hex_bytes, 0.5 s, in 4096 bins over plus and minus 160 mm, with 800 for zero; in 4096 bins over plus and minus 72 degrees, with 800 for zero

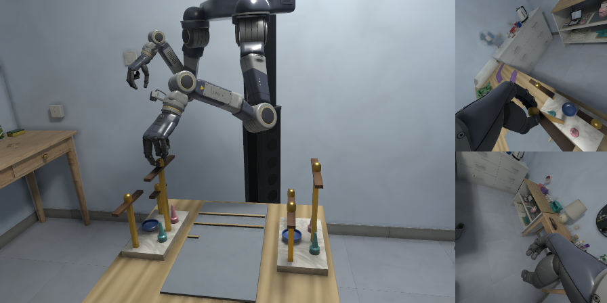R -418 211 1531, 0 100 0, -84 0 -54, 30, tips 15 24 125, 24 70 126, 7 69 125, -10 40 66, -21 39 59. L -218 342 892, 1 100 0, 59 -1 81, 15, tips 17 -31 124, 24 -60 125, 6 -62 126, -10 -41 63, -21 -39 57. Base. Camera 605, -2 34 94, 100 5 0

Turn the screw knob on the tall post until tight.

801805801800800800AEF8008008008008008008008008008008008008008008008057F580D80B802DD8FF97FB7DC8008008008007F780D7EE8018007C77FD7F87CE800800800
